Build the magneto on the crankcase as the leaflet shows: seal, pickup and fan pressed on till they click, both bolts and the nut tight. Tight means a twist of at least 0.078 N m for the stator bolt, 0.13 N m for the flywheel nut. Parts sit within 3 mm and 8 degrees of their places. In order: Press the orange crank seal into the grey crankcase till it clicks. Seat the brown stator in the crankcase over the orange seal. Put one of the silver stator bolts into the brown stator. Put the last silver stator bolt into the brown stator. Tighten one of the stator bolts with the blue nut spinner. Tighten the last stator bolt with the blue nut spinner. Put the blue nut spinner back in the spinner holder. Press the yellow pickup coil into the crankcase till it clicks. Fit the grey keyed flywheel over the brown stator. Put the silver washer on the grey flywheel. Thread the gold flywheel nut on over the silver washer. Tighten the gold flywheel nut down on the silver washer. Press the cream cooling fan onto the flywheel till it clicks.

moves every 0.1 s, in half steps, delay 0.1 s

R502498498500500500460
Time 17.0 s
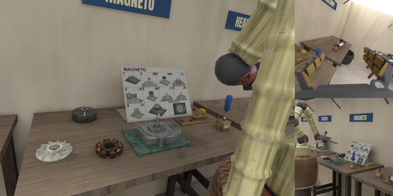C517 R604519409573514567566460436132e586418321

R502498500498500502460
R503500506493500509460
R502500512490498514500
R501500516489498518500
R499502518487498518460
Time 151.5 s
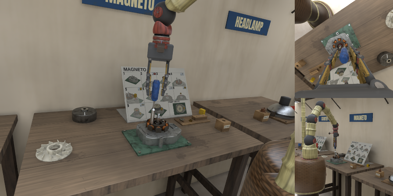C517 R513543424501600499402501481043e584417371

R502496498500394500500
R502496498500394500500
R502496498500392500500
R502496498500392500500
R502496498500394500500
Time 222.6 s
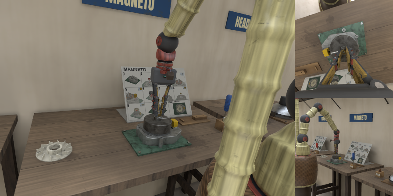C517 R519566427500600499400500496016e554419365

R504496499500608500500
R504496499500608500500
R504496497500606500500
R504496497500606500500
R504496497500608500500
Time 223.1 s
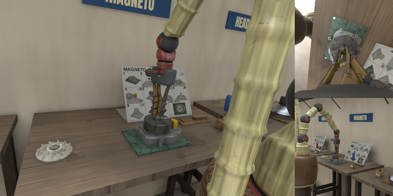C517 R519566427500600499443501582016e554419365

R504496497500608500500
R502496498500606500500
R502496498500606500500
R502496498500608500500
R502496498500608500500
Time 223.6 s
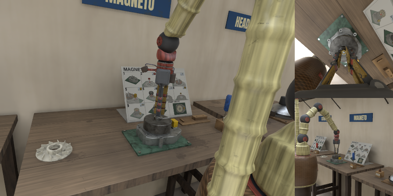C517 R519566427500600499539501592016e554419365

R502496498500600500500
R502496498500562500500
R502496498500522500500
hold
hold
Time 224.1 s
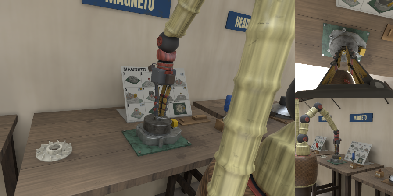C517 R519566427500600500577501563016e554419365

R502496498500500500510
hold
hold
hold
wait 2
R504498499500492500500
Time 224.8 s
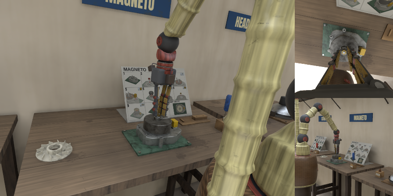C517 R519566427500600500577500563026e554419365

R504498499500456500500
R502496498500416500500
R502496498500396500500
R502496498500392500500
R504496497500394500500
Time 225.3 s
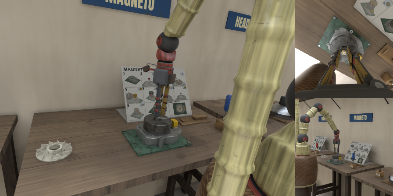C517 R519566427500600499535501594026e554419365

R504496499500394500500
R502496500500392500500
R502496498500392500500
R502496498500394500500
R502496498500394500500
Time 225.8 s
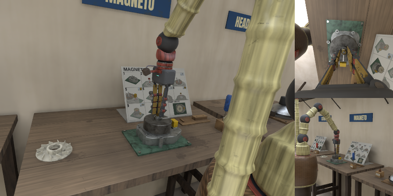C517 R519566427501600499432501573026e554419365

R502498500500392500500
R502498500500392500500
R502496500500394500500
R502496498500394500500
R502496498500392500500
